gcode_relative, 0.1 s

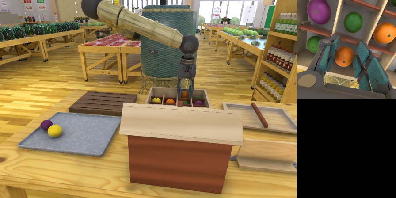R 498 307 67, 0 0 -100, 29 -96 0, 39. Base. Camera 1325 508 423, -82 -39 -42, -44 90 0

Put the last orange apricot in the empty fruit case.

G91 G1 X0.0 Y0.0 Z0.0 A0.0 B0.0 C0.0 S54.3
